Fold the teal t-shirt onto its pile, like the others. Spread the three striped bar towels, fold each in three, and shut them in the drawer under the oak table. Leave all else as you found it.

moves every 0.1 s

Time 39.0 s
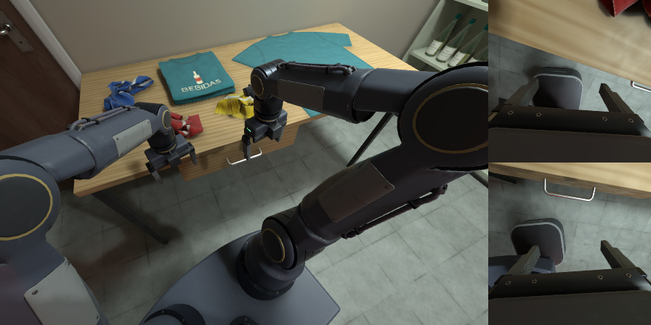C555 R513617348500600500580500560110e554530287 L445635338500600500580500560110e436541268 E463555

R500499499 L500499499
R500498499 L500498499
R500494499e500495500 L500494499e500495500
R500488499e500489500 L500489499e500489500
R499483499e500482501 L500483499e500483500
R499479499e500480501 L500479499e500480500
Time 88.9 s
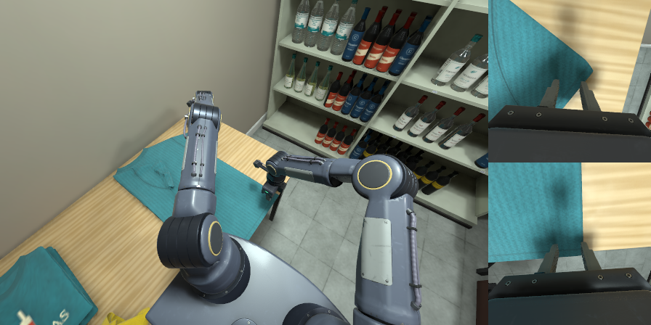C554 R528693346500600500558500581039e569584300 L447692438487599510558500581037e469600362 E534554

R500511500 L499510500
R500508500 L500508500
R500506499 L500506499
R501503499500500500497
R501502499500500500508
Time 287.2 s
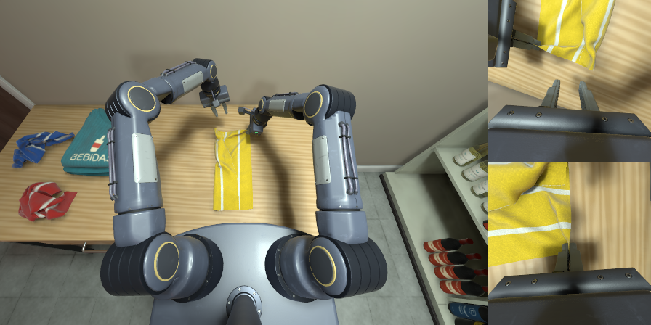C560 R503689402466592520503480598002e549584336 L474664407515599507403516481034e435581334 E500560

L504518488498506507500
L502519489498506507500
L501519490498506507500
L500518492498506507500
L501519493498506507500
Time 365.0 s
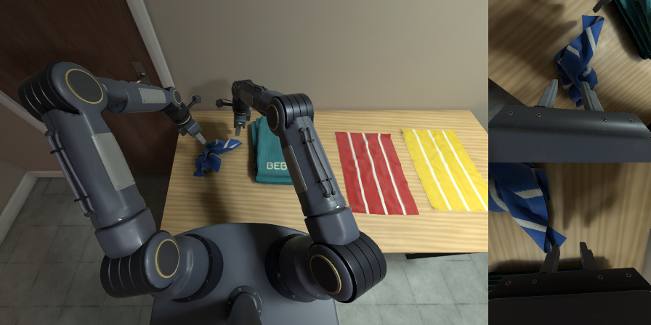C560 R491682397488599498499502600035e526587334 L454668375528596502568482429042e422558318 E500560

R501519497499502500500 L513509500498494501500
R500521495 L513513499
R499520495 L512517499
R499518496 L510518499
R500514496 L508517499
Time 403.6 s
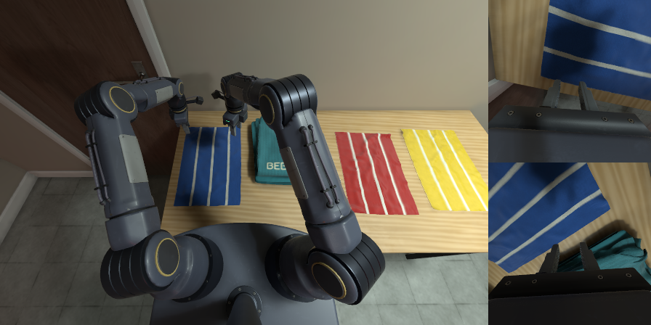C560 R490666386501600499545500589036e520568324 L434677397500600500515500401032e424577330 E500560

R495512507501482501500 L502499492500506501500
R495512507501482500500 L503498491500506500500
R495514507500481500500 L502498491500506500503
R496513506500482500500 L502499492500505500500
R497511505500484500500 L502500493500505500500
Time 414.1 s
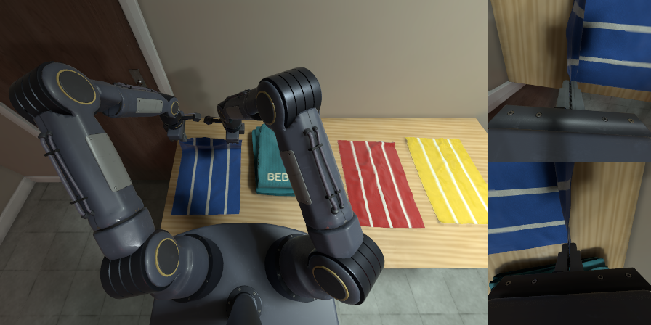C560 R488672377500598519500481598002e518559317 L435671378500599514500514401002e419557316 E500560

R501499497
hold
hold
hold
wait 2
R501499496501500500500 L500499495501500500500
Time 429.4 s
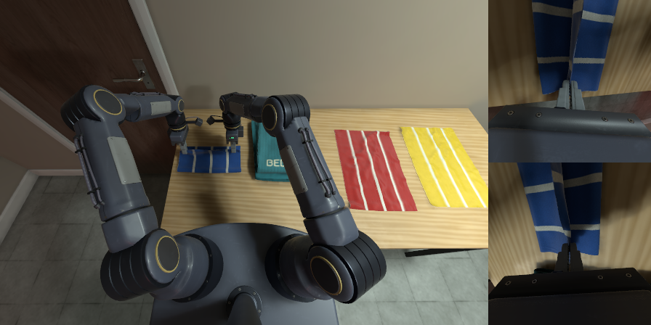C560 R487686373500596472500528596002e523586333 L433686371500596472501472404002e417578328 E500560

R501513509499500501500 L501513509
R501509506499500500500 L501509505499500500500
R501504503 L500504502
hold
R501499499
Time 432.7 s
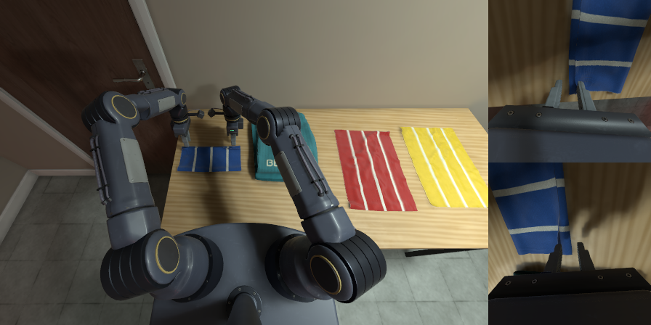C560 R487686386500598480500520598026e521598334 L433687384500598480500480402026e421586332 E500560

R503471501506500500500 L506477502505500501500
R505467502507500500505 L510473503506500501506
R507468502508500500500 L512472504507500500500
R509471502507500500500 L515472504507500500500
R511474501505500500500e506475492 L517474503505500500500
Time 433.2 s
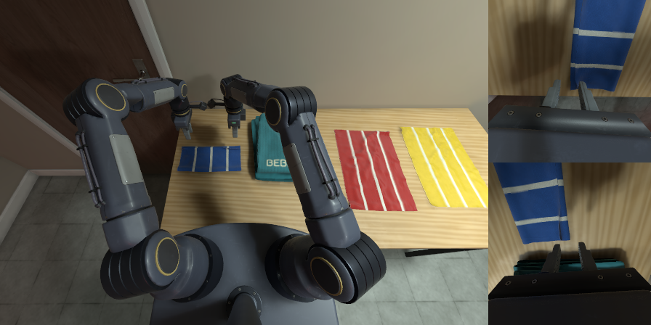C560 R490671388500600492500508600031e525579331 L439673387500600491500491400032e422574328 E500560

R517477500503500500500e509478493 L521476502503500500500
R522479499502500500500e513479494 L524478501502500500500
R527481498502500500500 L529480499502501500500
R532482498502501500500 L532481498503501500500
R537484497502501500503 L534482498503500500500
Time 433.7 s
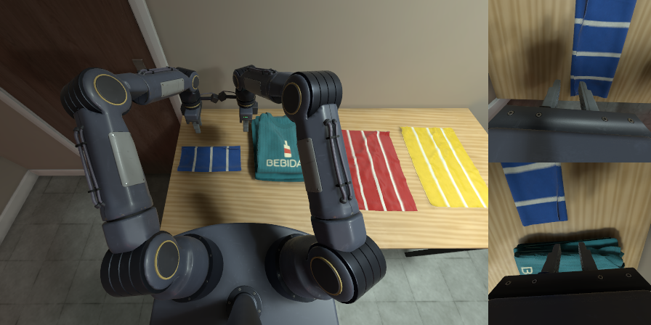C560 R502661387500600496501504600031e532567327 L452663387500600496500496400032e427567326 E500560

R541486496502500500500 L537483497503500500500
R542489496502500500500 L538486496503500500500
R542492496502500500500 L537488496
R538495496 L533492496502500500500
R529497496501500500500 L525495497
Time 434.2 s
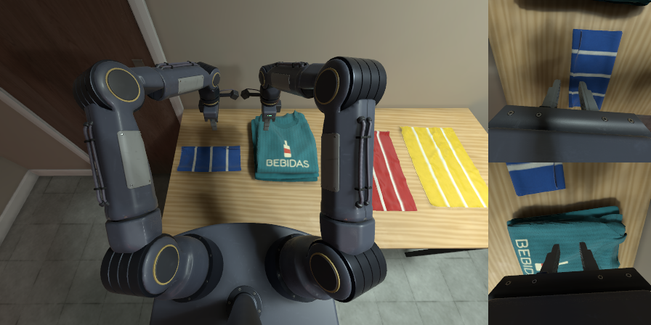C560 R522657386500600500500500600034e545558323 L470657386499600500500500400032e436562325 E500560

R518498497 L516497497
R508499498
L501499499
hold
hold
R500499499
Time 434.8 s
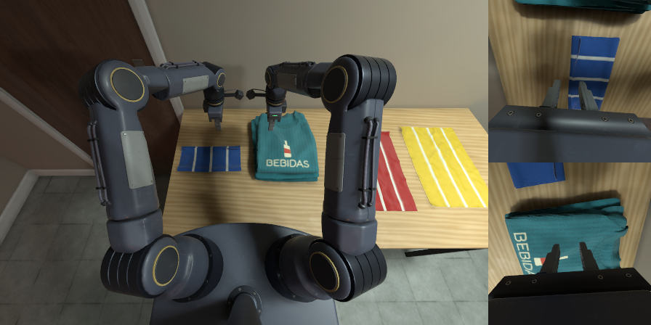C560 R526657386500600500501500600034e548556322 L473657386500600500500500400032e438562325 E500560

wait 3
B501498500
B501493500
L500499499 B501485499
B500476499
L502499498 B501468498
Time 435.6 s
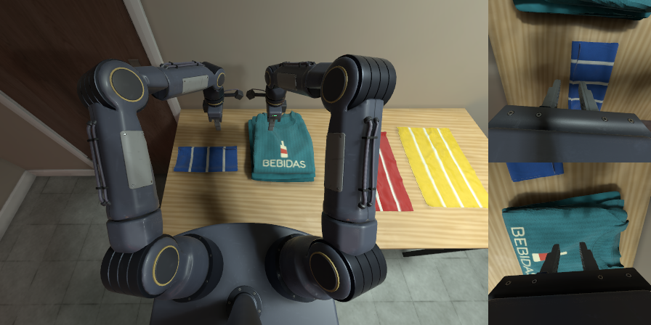C560 R526657386500600500501500600034e548556322 L473657386500600500500500400032e439562325 E500560

B501460498
B502454497
B501448497
B502441497
B502436497
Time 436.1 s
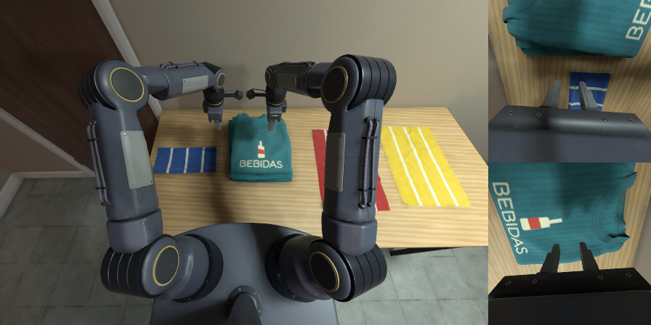C560 R526657386500600500501500600034e548556322 L473657386500600500500500400032e438562325 E500560

B502431496
B502429496
B502428496
B503425496
B502425496
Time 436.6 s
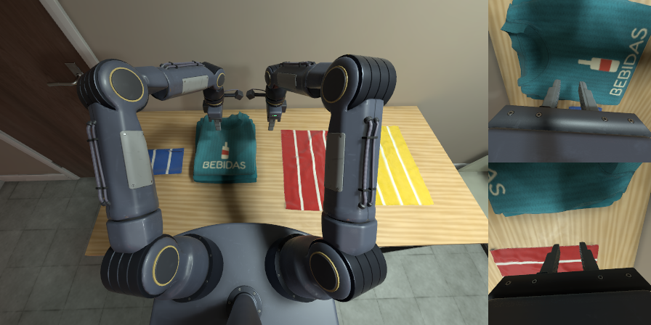C560 R526657386500600500501500600034e548556322 L472657386500600500500500400032e438562325 E500560

B502425496
B502425496
B503429496
B502433496
B502437496
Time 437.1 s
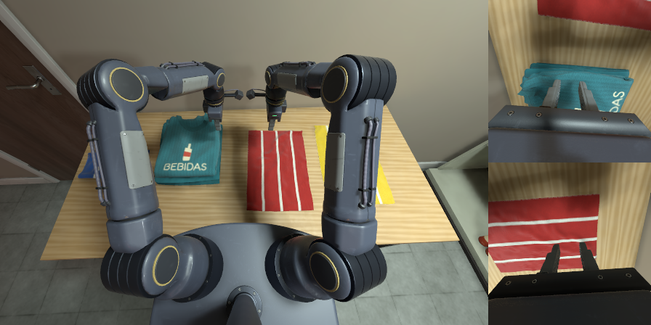C560 R525657386500600500501500600034e547556322 L472657386499600500500500400032e437562325 E500560

B502442496
B502447497
B501454498
B501461498
B501467498
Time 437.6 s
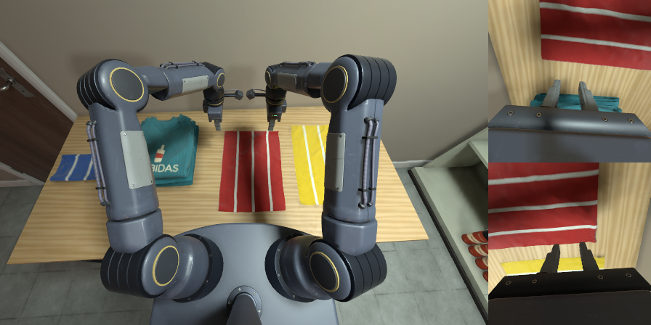C560 R525657386500600500500500600034e547556322 L472657386499600500500500400032e437562325 E500560

B501476498
B500484499
hold
hold
hold
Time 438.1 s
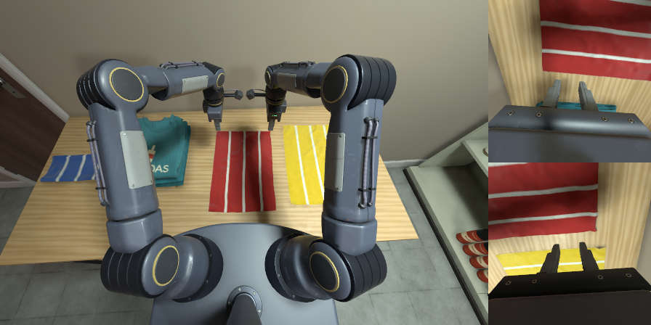C560 R525657386500600500500500600034e547556323 L472657386499600500500500400032e437562325 E500560

hold
hold
R501503502 L500503503
R500508506 L499508507
R499514512 L499514512
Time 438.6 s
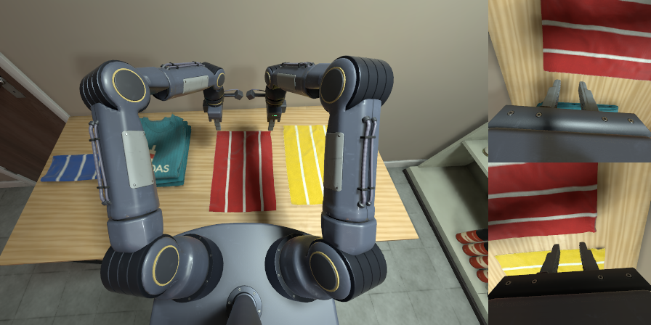C560 R526658387500600500500500600034e547558324 L472658387500600500500500400032e438563327 E500560

R499518515 L500518516
R500522517 L499522519
R500524517 L499524519
R500526517 L499526518
R500527516 L500527518501501500500
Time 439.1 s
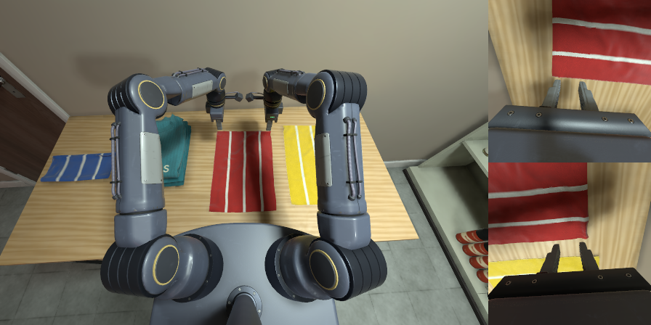C560 R525670396500600500500500600034e545571331 L472670397500600499500499400032e442576333 E500560

R500528515 L500528516
R500529514500501500500 L500528515500500500500
R501530514499501500500 L500529514498500500500
R500530513498500500500 L500530513
R501528508498500500500 L500528508498500500500
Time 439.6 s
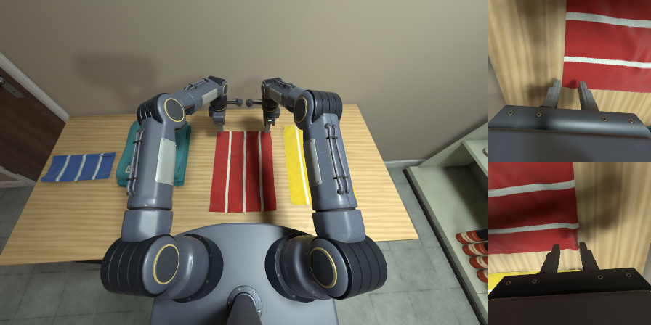C560 R525685404500600498501502600034e543589338 L472685405500600497499497400032e447594339 E500560

R500525503 L500525503
R500520500 L500520499
R500514499500500500500 L500514499
R500507499 L500508499
hold
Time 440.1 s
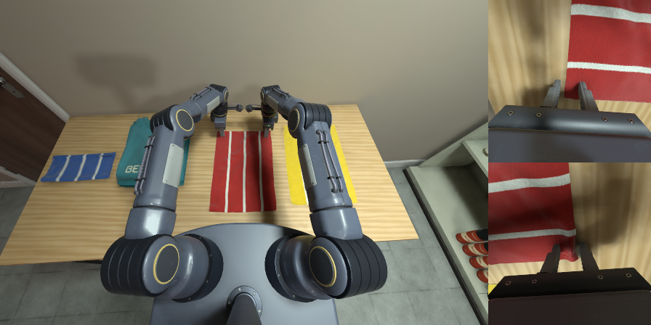C560 R525694405500600496501504600034e542599340 L472694406500600496499496400032e450603340 E500560

R500502498500500500496 L500502498500500500497
hold
hold
hold
R500502498500500500495 L500502498499500500496
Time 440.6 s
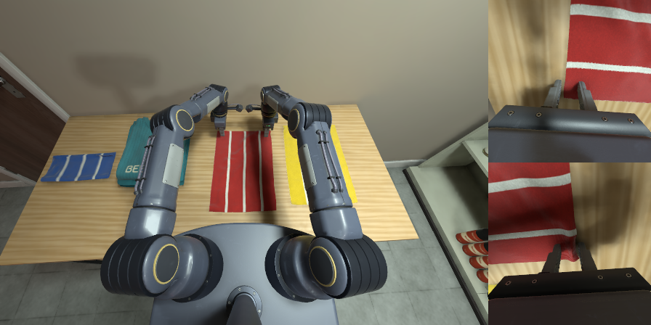C560 R525694405500600497501503600031e542599340 L472694406500600497499497400029e450603340 E500560

R500502497499500500500 L500502497
R500502497499500500496 L500502496499500500496
R500502496
R500502495499500500495 L500502495499500500495
R500502495498500500500 L500502494498500500500
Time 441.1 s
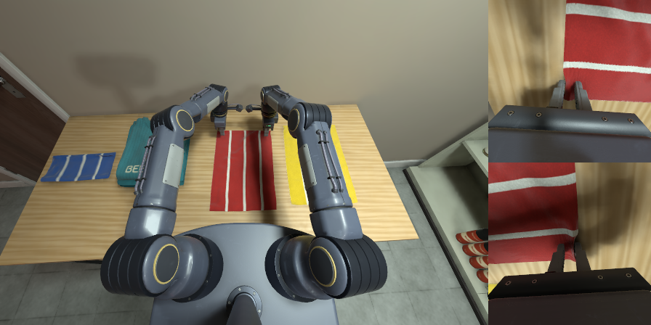C560 R526694404500600495501505600017e542599340 L472694406500600496499496400018e450603340 E500560

R500502495498500500496 L500502495498500500495
L500502495498500500500
R499502494499500500493 L500502495499500500493
R499502494499500500493 L500502494499500500493
R500502495 L500502495
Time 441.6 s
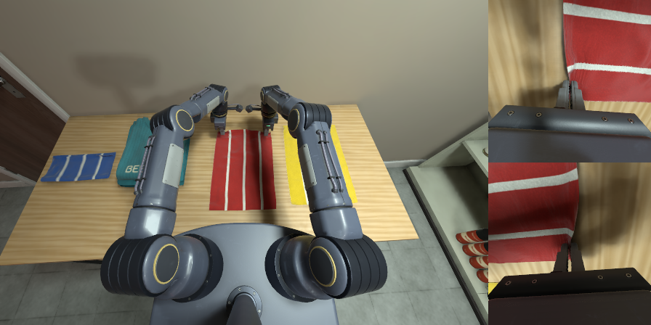C560 R525694403500600494501506600005e542599340 L472694405500600494499494400003e450603340 E500560

R500502495 L500502495499500500495
R500502494 L500502495
R500502494 L500503495
L500503495
R500502496
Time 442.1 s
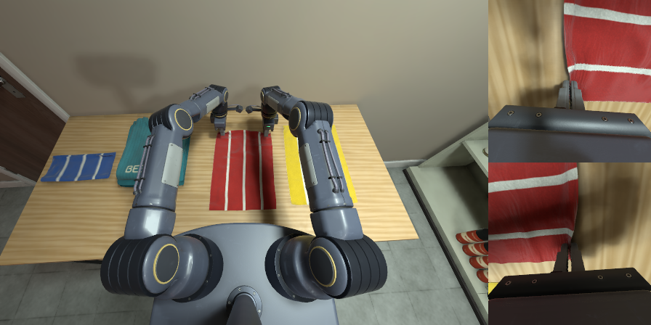C560 R525694402500600494502506600005e542597339 L472694404500600493499493400002e449602340 E500560

hold
hold
hold
R500498496 L499498496501500500500
R500493495501500500500 L499493495
R500485495503500500495 L499486494503500500500
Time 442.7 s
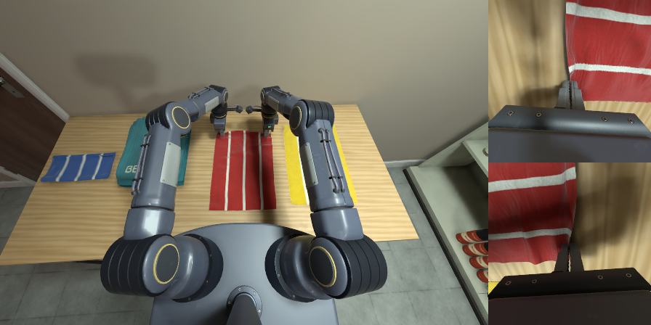C560 R525694401500600494502506600003e542595339 L472693402500600494499494400002e448600339 E500560

R500479493504500500500 L500479493504500500500
R500475490504500500500 L501475490505500500500
R500475488504500500500 L501474488504500500500
R500476486504500500500 L500476485504500500500
R500478483505500500500 L499478483504500500500
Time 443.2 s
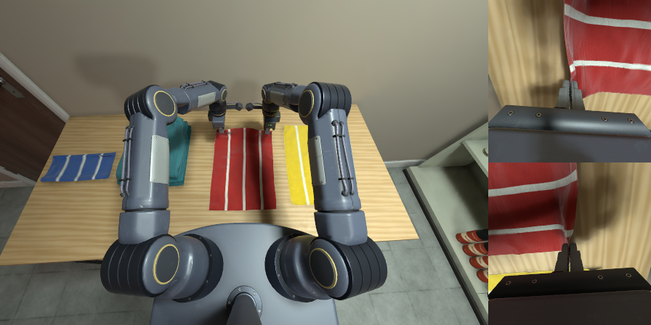C560 R525682397500600501502499600002e544578334 L472682398500600501499501400002e443583336 E500560

R500480480505499500500 L500481480504500500500
R500483477505500500500 L500482478505500500500
R500485475505500500500 L500485476505500500500
R500488474505500500500 L499488474505500500500
R500493474505500500500 L500493473505500500500
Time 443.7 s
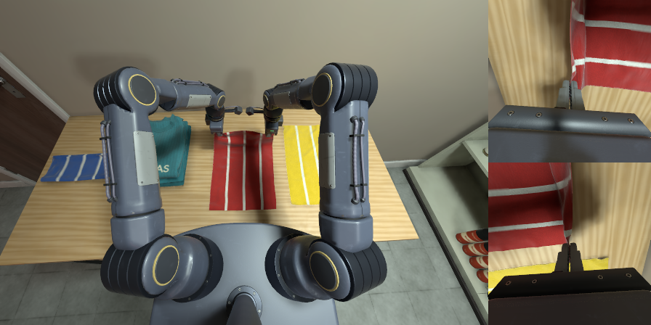C560 R525674386500599510501490599002e546561326 L472674387500600510499510400002e440567329 E500560

R499497473504500500500 L500496472505500500500
R499499473504500500500 L500499473504500500500
R500500473505500500500 L499500473504500500500
R500501473505500500500 L500501473504500500500
R500503473504500500500 L500503473505500500500
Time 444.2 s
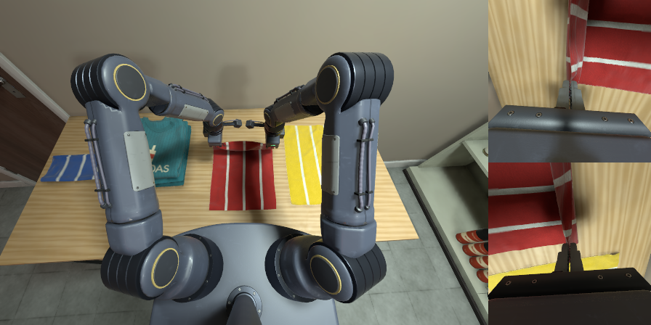C560 R525674372500598519501481598002e543552319 L472674373500598518499518402002e441556322 E500560

R500507474504500500500 L499507474504500500500
R500512475503500499500 L500512476503500500500
R499516477503500499500 L500516477503500500500
R499518478503500500500 L500518478503500500500
R500518479 L500518479
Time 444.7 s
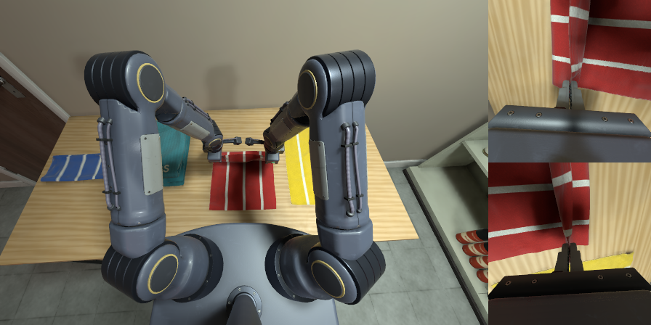C560 R525680360500597524501476597002e533551316 L472680361500597524499524403002e453552319 E500560

R501518480502500500500 L500518480502500501500
R500518483 L499518482
R500518485 L500517485
R500514488501500500500 L500514489501500500500
R500510492 L500510492
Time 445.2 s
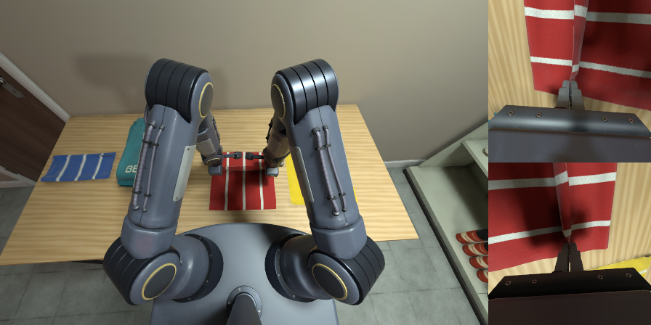C560 R525689352500597526501474597002e523557318 L471689353500597526499526403002e474557318 E500560

R500505495 L500505495
hold
hold
hold
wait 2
R499500499
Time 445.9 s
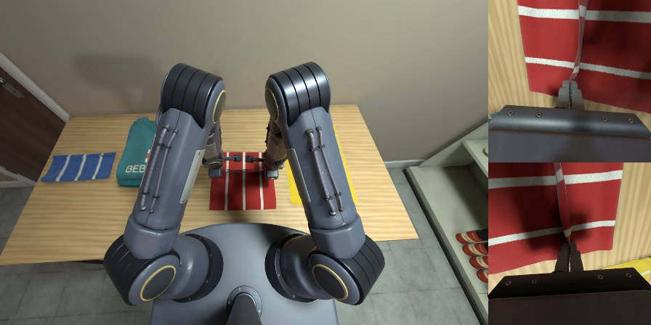C560 R525691351500596527501473596002e521558318 L471691352500597526499526403002e477558317 E500560

hold
hold
hold
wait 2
R500499497500500500524 L499500498501500500524
R499499496 L499500496
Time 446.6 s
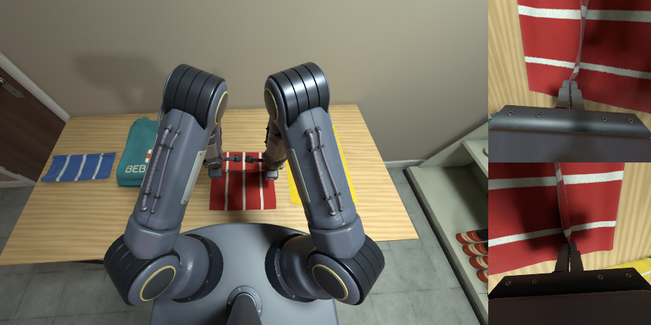C560 R525691351500596526501474596002e521558318 L471691352500596527499527404002e478558317 E500560

R500499495 L500499495
R500499495 L500499495
R500499495 L500499495499500500500
R499499495 L500499494
R500499495 L500499495
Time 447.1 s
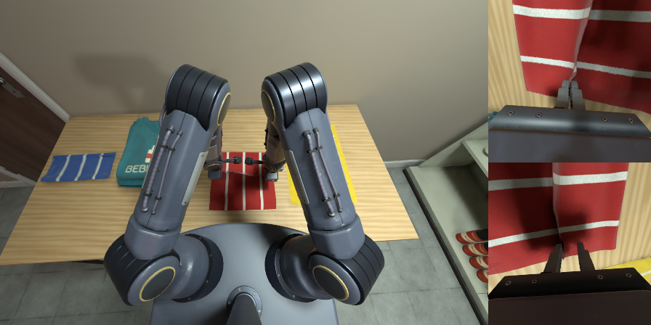C560 R524691349500596526501474596026e520557317 L471691350500597526499526403010e479558316 E500560

R500499494499500500500 L500499494
R500498491498500500500 L500498491498500500500
R500497488497500500500 L500497487496500500500
R499497486496500500500 L499497486496500500500
R500496486495500500500 L500496486496500500500
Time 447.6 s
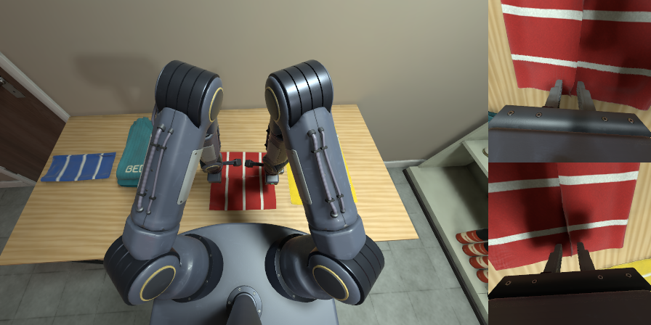C560 R524690343500598522501478598026e521556316 L471690345500598521499521402026e476556316 E500560

R500494487496500500500 L500494487496500500500
R500490488497500500503 L500490488496500500503
R499486485496500500500 L500487485496500500500
R500483481494500500506 L500483481495500500506e456486498
R500484477493500500500 L500483477493500500500e453488498
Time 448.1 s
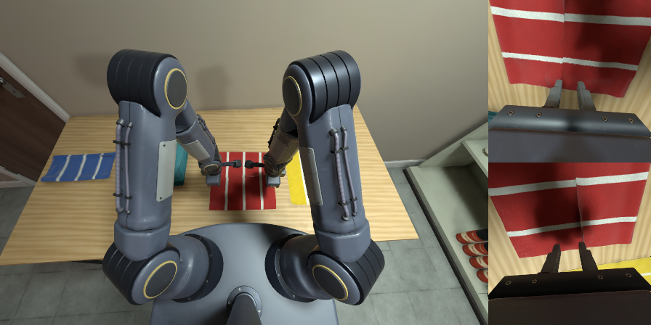C560 R524683336500599513501487599032e527550313 L471683337500599513499513401032e462550315 E500560

R500486474493500500500 L499485475493500500506e461491496
R500488473493500500500 L500489471493500500500e477492495
R500491471494500500500 L500492470494500500500
R500494472495500500500 L500494471495500500500
R500496474496500500500 L500496472496500500500
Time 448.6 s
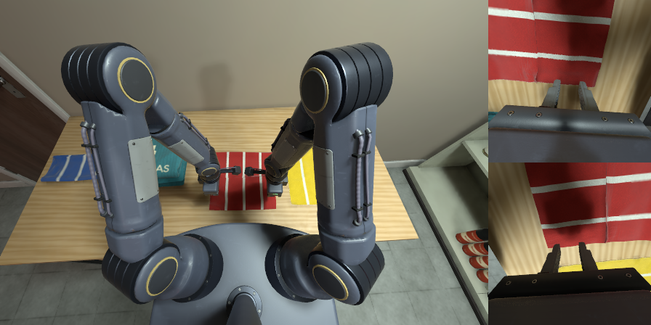C560 R524679322500600503501497600032e533544308 L471679323500600503499503400033e451545312 E500560

R500497480497500501500 L500497478497500500500
R499498485498500501500 L500499484
R500499492499500500500 L500499491499500500500
hold
hold
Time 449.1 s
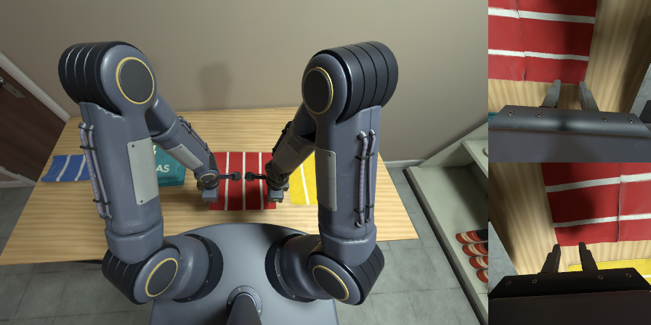C560 R524678317500600500501500600032e533543307 L471678318500600500499500400033e452544311 E500560

hold
hold
L500500499e505500499
Le513498496
Le517498495
Le515498495
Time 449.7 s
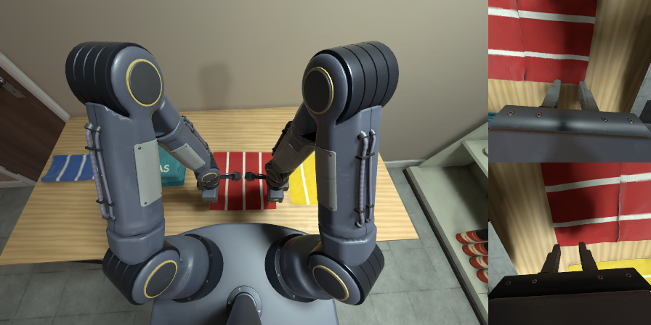C560 R524678317500600500501500600032e533543307 L471678318500600500499500400033e456543309 E500560

Le514499496
Le512499496
Le512499496
R500501498 L500500498e511500497
R500503496 L500502495e510502499
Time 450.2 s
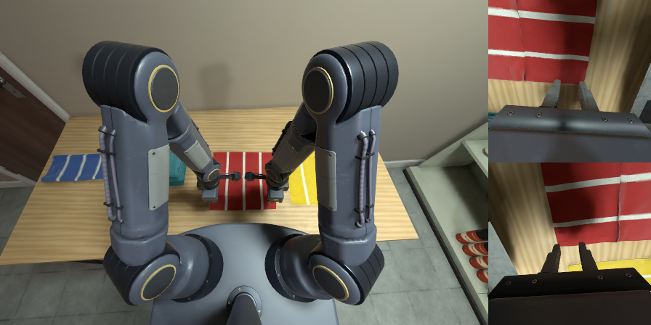C560 R524679317500600500501500600032e533543307 L471678318500600500499500400033e463543307 E500560

R500506493 L500506492e511504502
R499509491501500500500 L500509488501500500500
R499512490 L500512487
R500514490502500500500 L500515486502500500500
R501516492502500500500 L500517488502500500500
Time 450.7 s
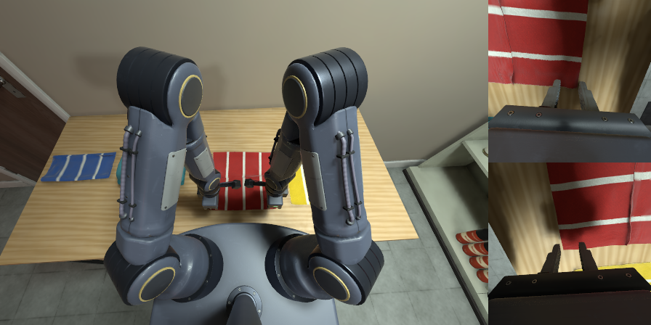C560 R524684313500600502501498600032e525547309 L471684313500600502499502400033e471547309 E500560

R500517494502500500500 L500517490502500500500
R500518496 L500518494
R500517498501500500500 L500517497
R500515499 L500515499
R500512499 L500512499
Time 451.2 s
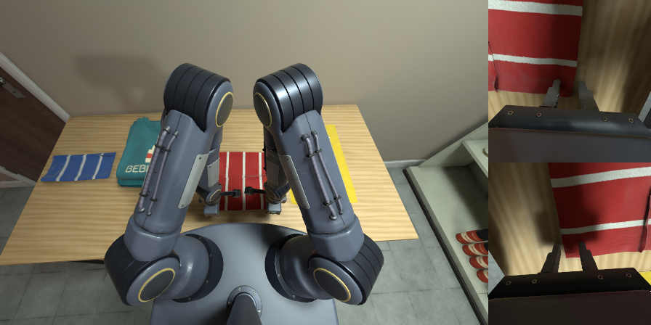C560 R524693312500600504501496600032e516556314 L471693310500600503499503400033e481557314 E500560

R500508499 L500508499
R500504499
hold
R500502499500500500497 L500502499501500500497
hold
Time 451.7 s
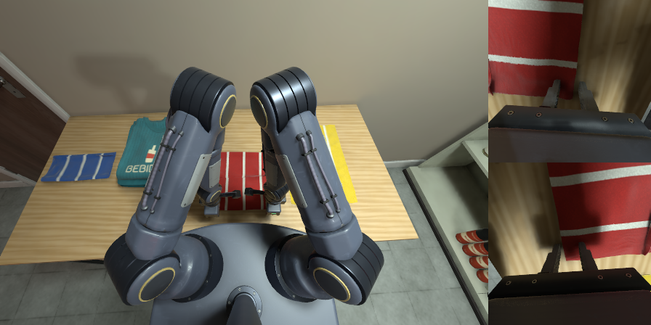C560 R524694312500600503501497600032e515558315 L471694310500600504499504400032e482559316 E500560

R500502499501500500493 L500502500501500500493
R500502500
R500502501501500500489 L500502501501500500489
R500502504 L500501504
R500500500500500500496 L500500500500500500495
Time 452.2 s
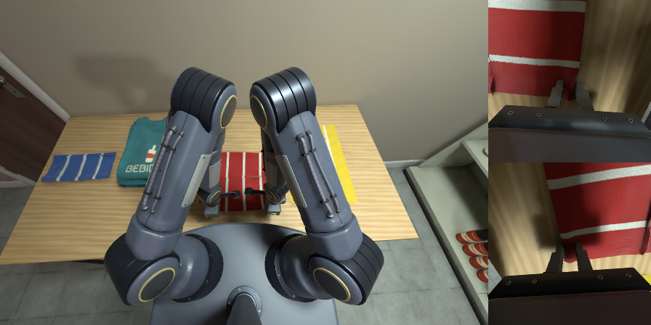C560 R524694312500600504501496600021e515558316 L471694310500600504499504400022e482559316 E500560

hold
L500500497
hold
hold
R500500498500500500495 L500500499500500500496
